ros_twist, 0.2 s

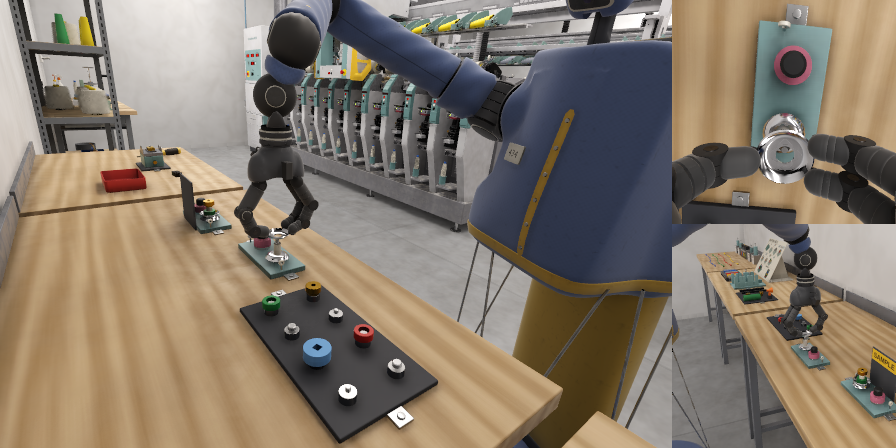R 696 -42 75, 0 0 -100, -92 -38 0, 36, tips 0 -30 159, 15 28 160, -15 28 161. Camera 770 656 365, -25 -90 -36, -97 25 5

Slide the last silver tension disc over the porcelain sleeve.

twist: {linear: {x: 0.003, y: -0.002, z: -0.026}, angular: {x: 0.00, y: 0.00, z: 0.00}}
gripper: {position: 0.021}
thumb: {thumb_x: 0.000, thumb_y: -0.005, thumb_z: 0.000}
index: {index_x: 0.000, index_y: 0.005, index_z: 0.000}
middle: {middle_x: 0.000, middle_y: 0.005, middle_z: 0.001}
